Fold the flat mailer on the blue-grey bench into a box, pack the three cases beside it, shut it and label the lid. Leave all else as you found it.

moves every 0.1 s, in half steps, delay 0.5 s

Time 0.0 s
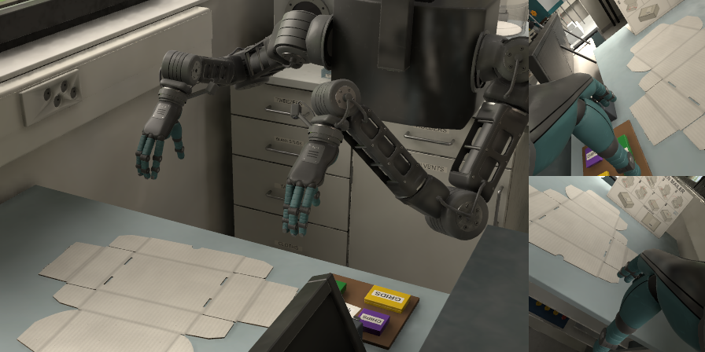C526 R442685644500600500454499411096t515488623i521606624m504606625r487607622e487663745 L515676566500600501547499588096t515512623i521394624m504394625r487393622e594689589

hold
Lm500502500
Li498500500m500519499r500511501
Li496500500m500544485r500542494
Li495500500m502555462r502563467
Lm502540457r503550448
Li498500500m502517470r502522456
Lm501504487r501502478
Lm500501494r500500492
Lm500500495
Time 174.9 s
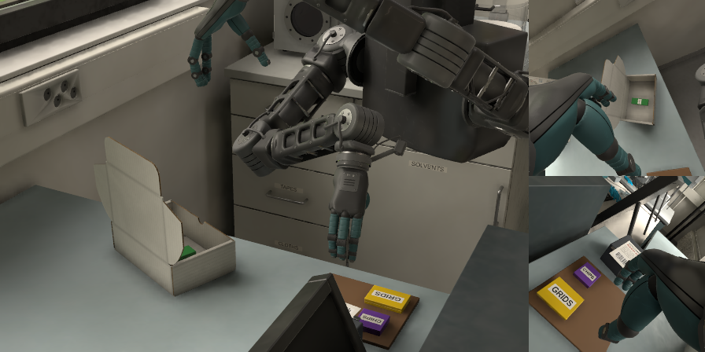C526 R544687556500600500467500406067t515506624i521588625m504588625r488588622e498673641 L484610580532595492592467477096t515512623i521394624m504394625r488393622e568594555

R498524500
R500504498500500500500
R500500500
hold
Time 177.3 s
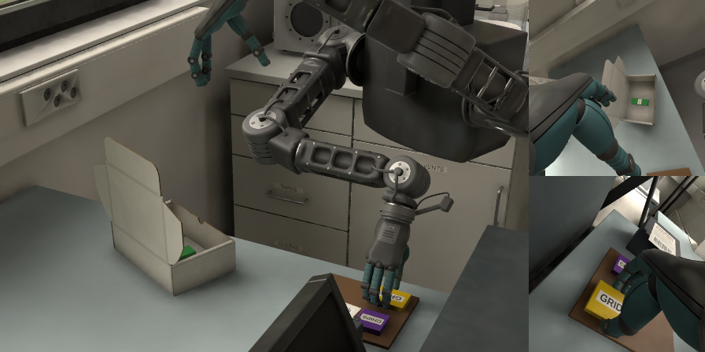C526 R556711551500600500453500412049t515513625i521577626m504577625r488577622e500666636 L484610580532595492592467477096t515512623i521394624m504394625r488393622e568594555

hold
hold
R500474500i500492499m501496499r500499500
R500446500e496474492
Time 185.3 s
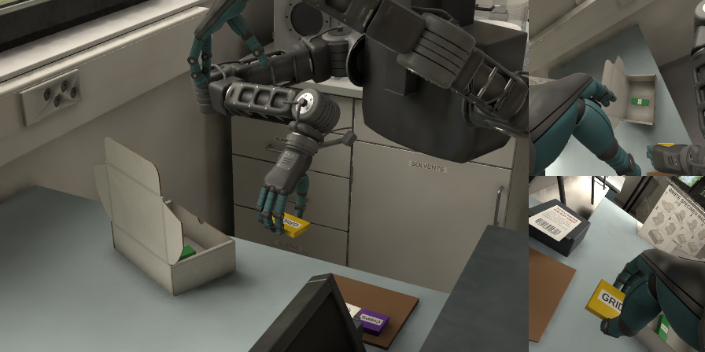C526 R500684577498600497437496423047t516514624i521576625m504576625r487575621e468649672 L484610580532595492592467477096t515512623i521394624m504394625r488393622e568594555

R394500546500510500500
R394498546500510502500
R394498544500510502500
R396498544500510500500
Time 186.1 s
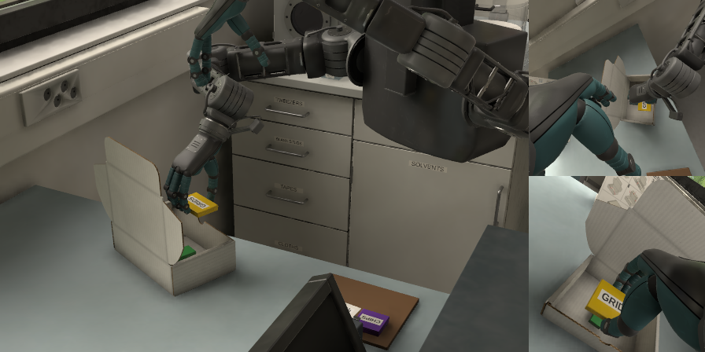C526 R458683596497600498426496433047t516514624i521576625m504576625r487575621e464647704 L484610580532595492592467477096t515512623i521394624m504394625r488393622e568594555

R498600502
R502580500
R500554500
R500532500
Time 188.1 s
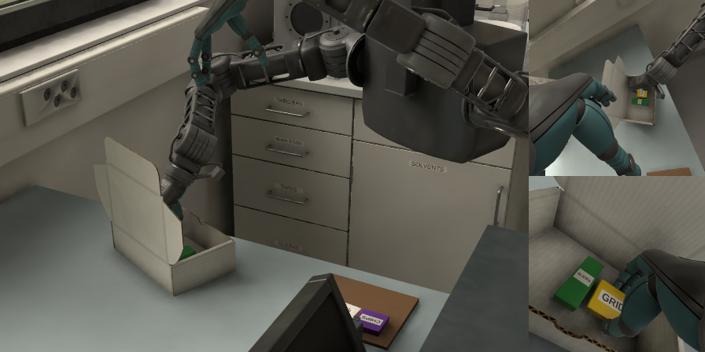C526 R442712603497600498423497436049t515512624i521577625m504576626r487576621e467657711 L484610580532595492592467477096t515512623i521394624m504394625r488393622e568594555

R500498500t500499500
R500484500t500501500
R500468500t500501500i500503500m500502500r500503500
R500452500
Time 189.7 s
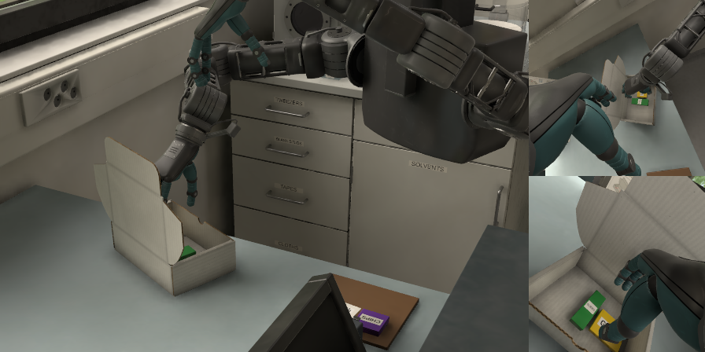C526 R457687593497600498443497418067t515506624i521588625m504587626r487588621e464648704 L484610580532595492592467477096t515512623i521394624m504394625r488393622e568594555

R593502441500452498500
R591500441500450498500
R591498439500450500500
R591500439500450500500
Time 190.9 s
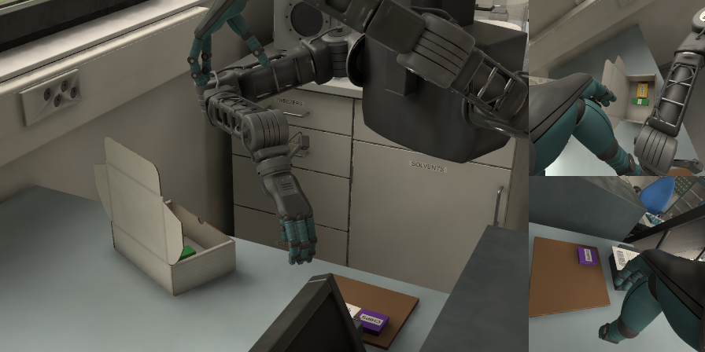C526 R517687554499600499549499413067t515506624i521588625m504587626r487588621e476651656 L484610580532595492592467477096t515512623i521394624m504394625r488393622e568594555

R552562465500472500500e565492450
R527572482500484500500e543518475
R510562493e520526493
R498538498498500500500
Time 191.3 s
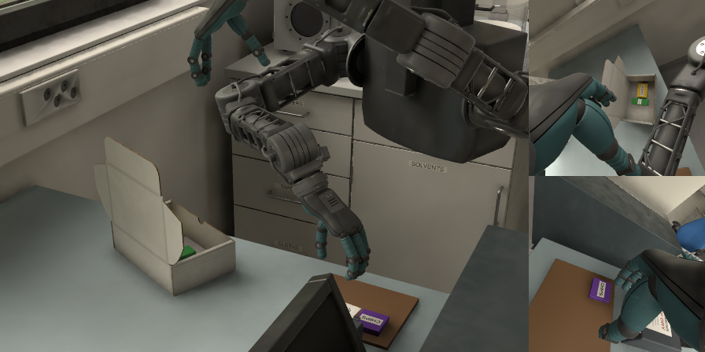C526 R537687541500600500578500437067t515506624i521588625m504587626r487588621e492648636 L484610580532595492592467477096t515512623i521394624m504394625r488393622e568594555

R498514500
hold
hold
R498508500
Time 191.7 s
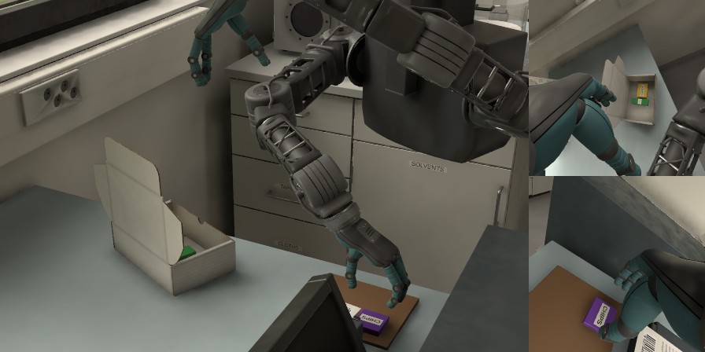C526 R547700534500600501588500453067t515506624i521588625m504587626r487588621e502650629 L484610580532595492592467477096t515512623i521394624m504394625r488393622e568594555

R498520500500500498500
R498530500498500496500
R498534500498500496500
R498532502
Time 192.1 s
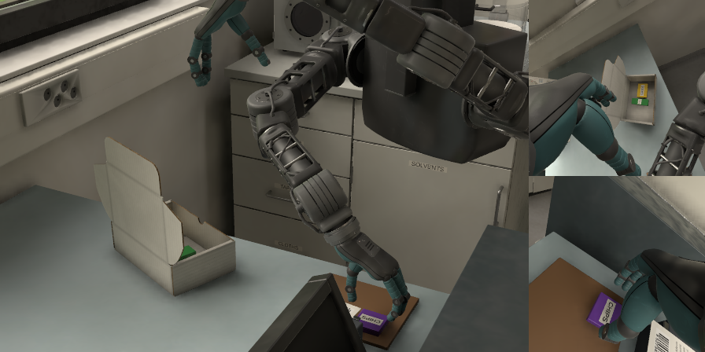C526 R546703534500600500588500453067t515506624i521588625m504587626r487588621e502651629 L484610580532595492592467477096t515512623i521394624m504394625r488393622e568594555

R500524500498500498500
R500514500
hold
Rt500507500i500495500m500495500r500495500
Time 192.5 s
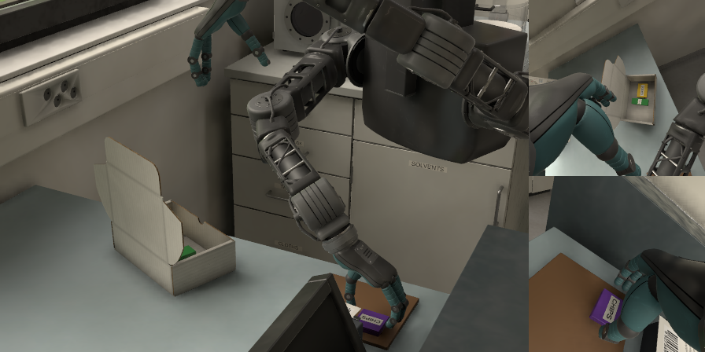C526 R546709534502600499588498453067t515506624i521588625m504587626r487588621e503655630 L484610580532595492592467477096t515512623i521394624m504394625r488393622e568594555

hold
Ri500495500m500495499r500495500
Rt500506500i500495500m500495499r500495500
Rt500506500i500495500m500495500r500495500
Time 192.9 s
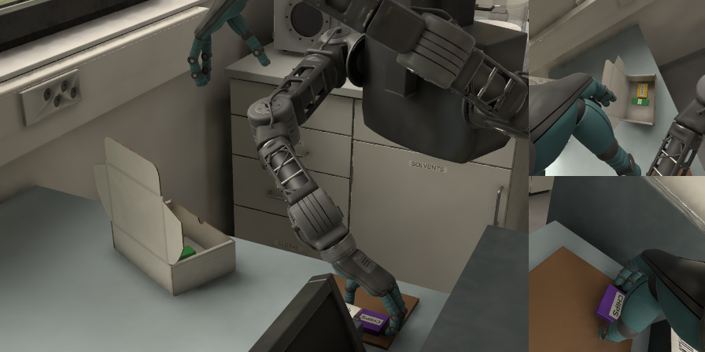C526 R546711534503600498588497452067t515506624i521588625m504587626r487588621e503656630 L484610580532595492592467477096t515512623i521394624m504394625r488393622e568594555

Rt500502500i500495500m500496500r500495500
Ri500495500m500496500r500495500
Ri500495500m500495500r500495500
Ri500495500r500495500
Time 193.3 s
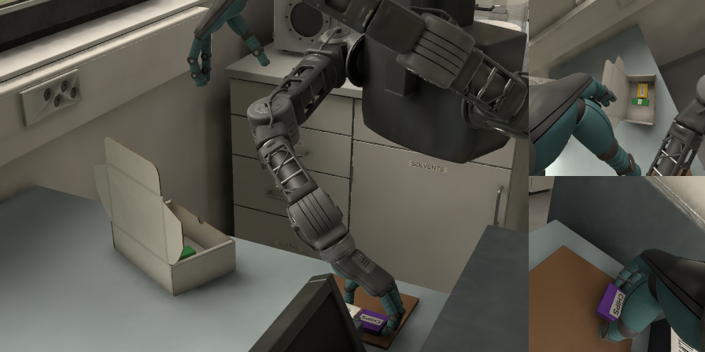C526 R546711534502600498588497452059t515507624i521582625m504581625r487582621e503656630 L484610580532595492592467477096t515512623i521394624m504394625r488393622e568594555

Ri500495500m500496500r500495500
Ri500495500m500495500r500495500
Ri500495500r500495500
Ri500501500m500495500r500495500
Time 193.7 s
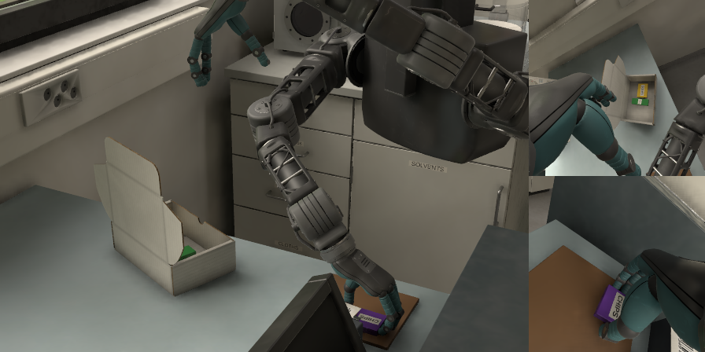C526 R546711534502600498588497453053t515507624i521575625m504575625r487575622e503656630 L484610580532595492592467477096t515512623i521394624m504394625r488393622e568594555

Rt500508501i500499500m500501500r500499500
Rt500514500i500496499m500500499r500499500
Rt500519499i500492498m500498499r500498499
Rt500517499
Rt500517499m500496499
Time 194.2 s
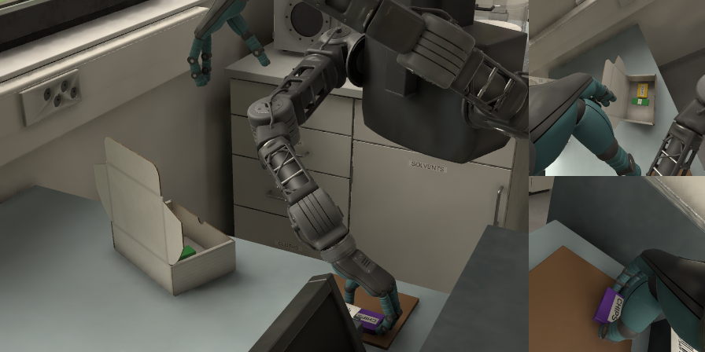C526 R546712534502600498588497453050t515506624i521570626m504570625r487569622e503656630 L484610580532595492592467477096t515512623i521394624m504394625r488393622e568594555

hold
Rr501498500
hold
R502490500
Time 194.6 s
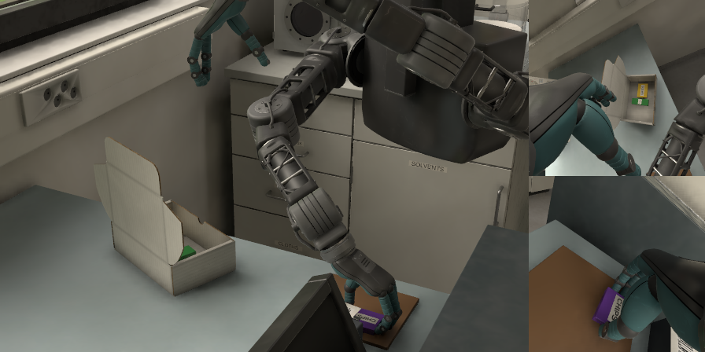C526 R546711534502600498588497453048t516507624i521570625m504570625r487570622e503656630 L484610580532595492592467477096t515512623i521394624m504394625r488393622e568594555

R502466500
R500434500e486464501
R496406500e484446497
R484398507500510498500
R467408518500524498500
R444434531502536500500
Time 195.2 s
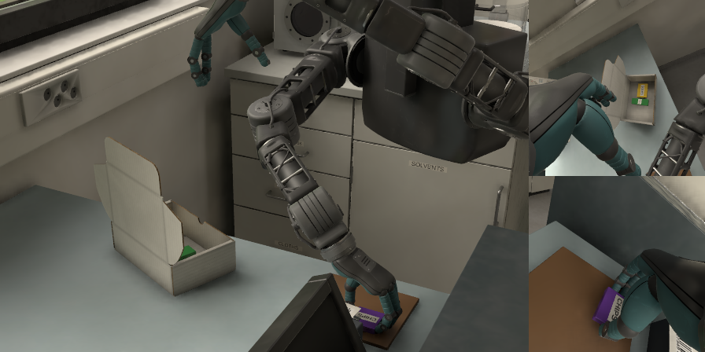C526 R546708534503600498588497453047t516508624i521570625m504570625r488570622e502655630 L484610580532595492592467477096t515512623i521394624m504394625r488393622e568594555

R424468542502548500500
R415490547500556500500e419470583
R411498549500558500500e429464582
R413500549500558500500e441460584
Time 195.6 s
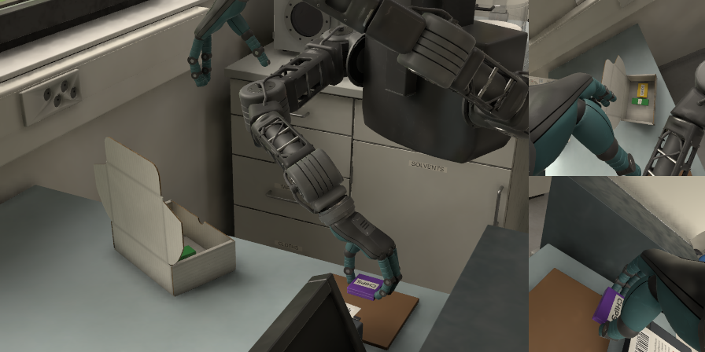C526 R543688536503600498584496445047t516508624i521570625m504570625r488570622e495645633 L484610580532595492592467477096t515512623i521394624m504394625r488393622e568594555

R413500549502558500500
R413498547502558500500
R413498547500558500500
R413500547500558500500
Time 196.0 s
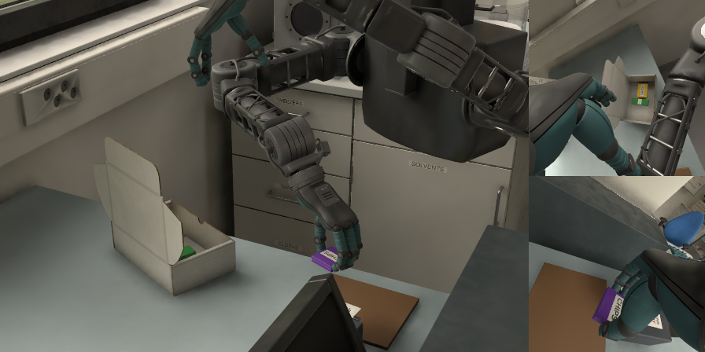C526 R525684545502600497557497418047t516508624i521570625m504570625r488570622e478637650 L484610580531595492592468477096t515512623i521394624m504394625r488393622e568594555

R413498547500558500500
R413498547500558500500e483482557
R413498547500558500500e487484551
R413500549502558500500e491486545
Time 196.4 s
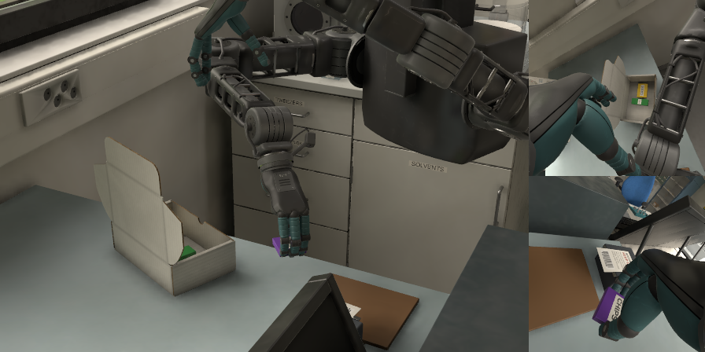C526 R506684556500600497517497401047t516508624i521570625m504570625r488570622e470631666 L484610580532595492592467477096t515512623i521394624m504394625r488393622e568595555

R413500549502558500500
R413498547500558500500
R413498547500558500500
R426516540502550502500
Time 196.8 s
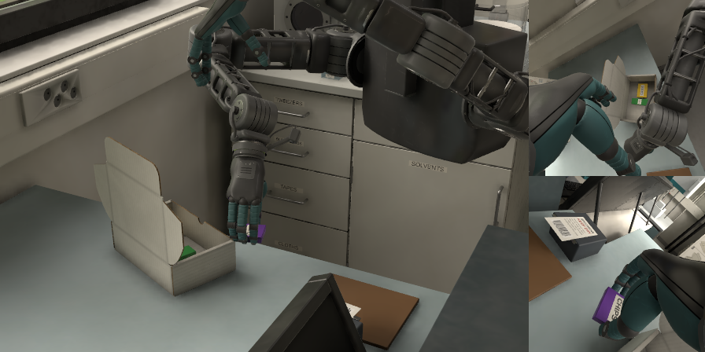C526 R487683566499600496474496403047t516508624i521570625m504570625r488570622e466627678 L484609580532595492592468477096t515512623i521394624m504394625r488393622e568594555

R448550529502536502500e498512504
R471584516500520500500e498528496
R488602507500508500500e498542492
R498598502e499546486
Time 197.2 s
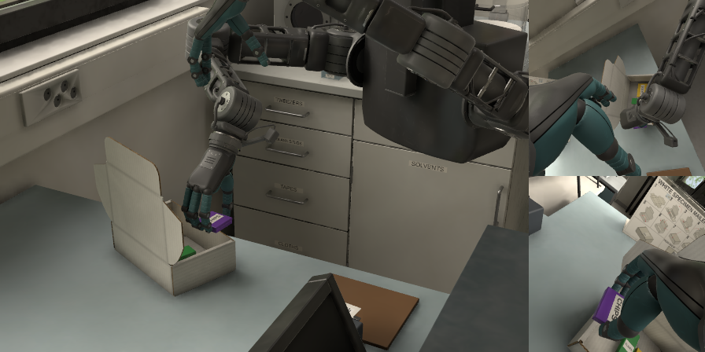C526 R466683578498600497432497427047t516508624i521570625m504570625r488570622e464627686 L484610580532595492592467477096t515512623i521394624m504394625r488393622e568594555

R502580500e499536488
R502554500
R500534500
R500518500
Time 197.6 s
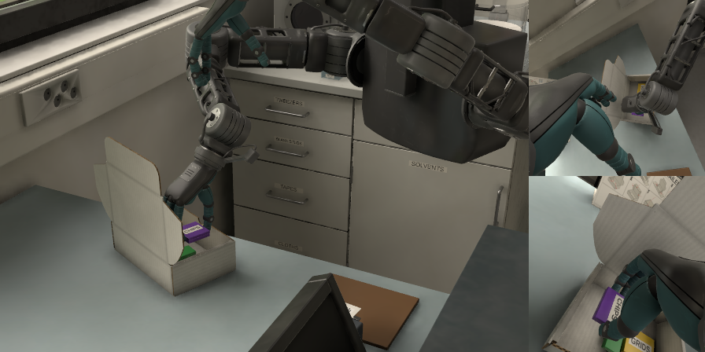C526 R460699581498600498423497436047t516508624i521570625m504570625r488570622e464632686 L484610580532595492592467477096t515512623i521394624m504394625r488393622e568594555

R500510500
hold
hold
Rt499513499i500495499m501498499
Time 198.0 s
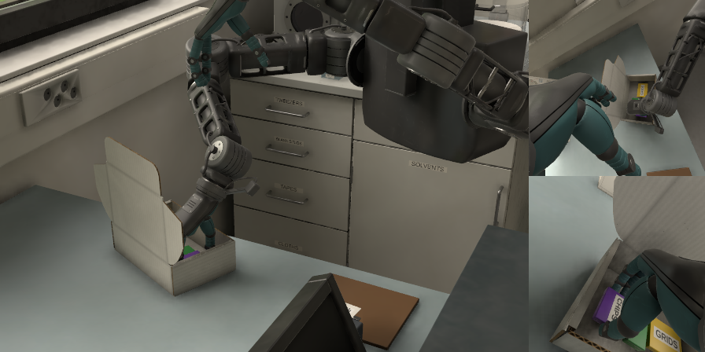C526 R461712581497600498423497436047t516508624i521570625m504570625r488570622e464638685 L484610580532595492592467477096t515512623i521394624m504394625r488393622e568594555

Rt500504500i500498500m500499500r500499500
Rt500499500i500501500m500501500r500501500
Rt500497500i500503500m500503500r500503500
Rt500495500i500505500m500505500r500505500
Rt500484500i500523500m500522500r500519500
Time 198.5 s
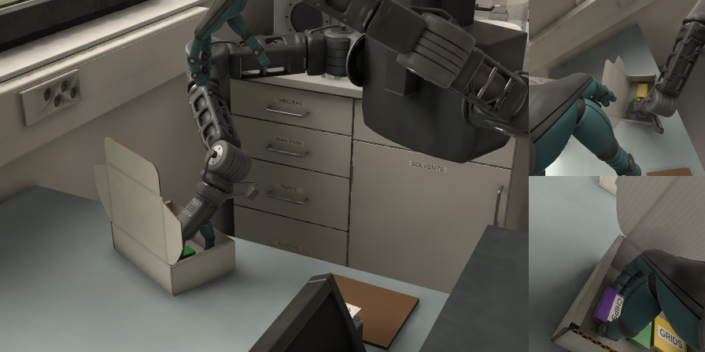C526 R460713581498600498423497436048t516508624i521570625m504571625r488570622e464639684 L484610580532595492592467477096t515512623i521394624m504394625r488393622e568594555

Rt500483499i500520500m500519500
Rt500486498m500514500r500515499
R502498500t499494498r500507499 L500502500t500490501i500505501m500506500r500506500
R500482500 L494510494502494504500t500483501i500512501m500512500r500512500
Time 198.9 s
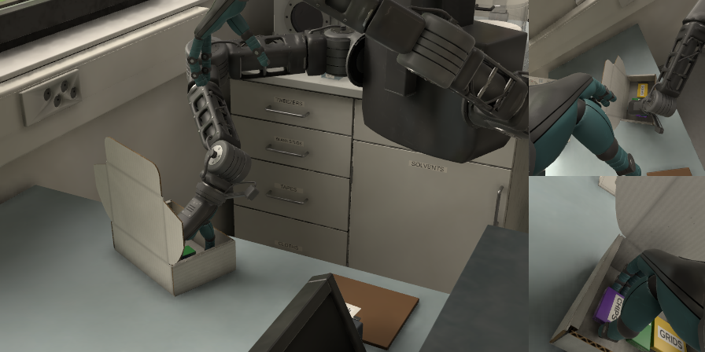C526 R460713581497600498423497436053t516506624i521574625m504574625r488573622e464639684 L484610580532595492592467477096t515512623i521394624m504394625r488393622e568594555

R500460500t500504501r500502500 L487520487506486506500t499484501i500514501m500512500r500512500
R500438500t500509502 L483530479510480507500t499487500i500512500m500512500r500512500
R502422504t500512502i500494500m500494500r500494500e499460514 L479538475513474511500t500486500i500511500m500512500r500512500
R507406512t500515501i500488500m500488500r500488500e499452522 L474544473513472513500t500487500i500511500m500512500r500512500
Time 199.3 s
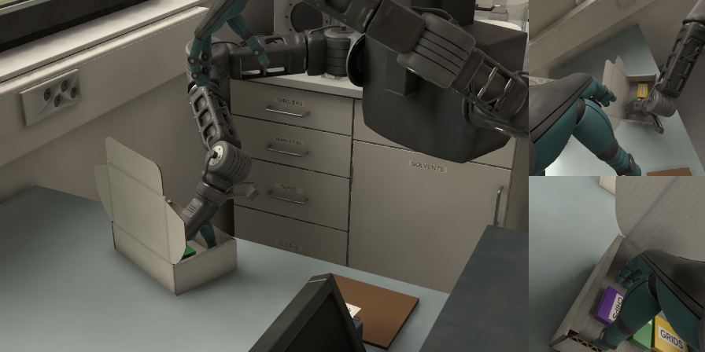C526 R461713581498600498423497436090t515488623i521594625m504593626r488593622e464639684 L484610580531595492592468478094t516506624i521398625m504397625r488397622e568594555

R505398524498500498500t500512500i500488500m500488500r500488500e500454534 L474544473513472513500t500488500i500511500m500512500r500512500
R487406545491500490500t500510500i500488500m500488500r500488500e498468572 L474544473515472513500t500491500i500512500m500512500r500512500
R464418564487500485500t500510500i500488500m500488500r500488500e502482596 L476542473515472513500t500502500i500501500m500501500r500506500
R448432577485500483500t500510500i500493500m500494500r500490500e507496614 L477542475513472511500t501493498i500505499m500502499r500506500
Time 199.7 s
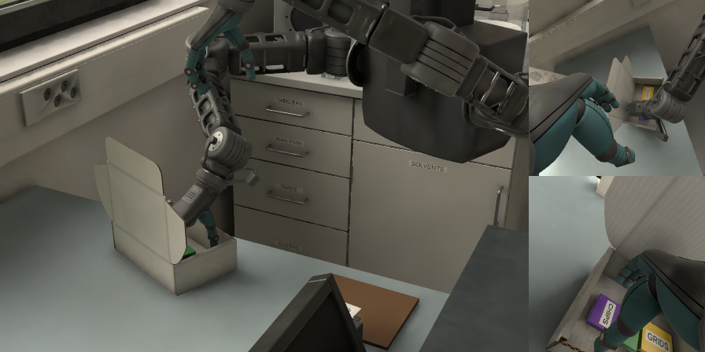C526 R461698582497600498423497436077t515498625i521590625m504590626r488591622e464634687 L479617576525597505597476491058t515487624i521415626m504414625r488414622e570598549

R442438579483500481500t500510500i500494500m500494500r500495500e515500613 L477544475513472511500t500498500i500505500m500505500r500504500
R440440580483500481500t500510500r500498500 L476542473513472513500i500505500m500505500
R438442578483500481500t500506499i500493499m500495499r500499500 L476544473513472513500m500504500
R430444568483500481500t500503500i500499500m500499500 L476544473513472513500t501492499i500505499
